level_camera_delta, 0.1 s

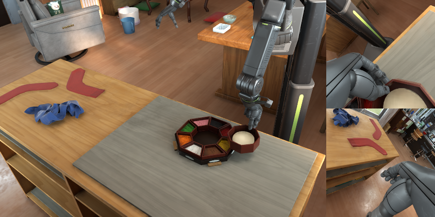R -26 546 1455, 0 100 0, -99 0 14, 81, tips 13 -10 103, 18 89 104, 3 90 105, -11 90 102, -24 88 86. L 268 718 821, -23 93 -27, -60 -36 -71, 0, tips 13 -32 105, 20 -45 105, 5 -46 105, -9 -35 47, -18 -34 43. Base. Camera 1681, -5 59 80, 100 9 0

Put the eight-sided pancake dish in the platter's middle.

R499500500500500500500 L442498526500546501499t501485494i498506498m500505497r500500500l500500500 B500500500
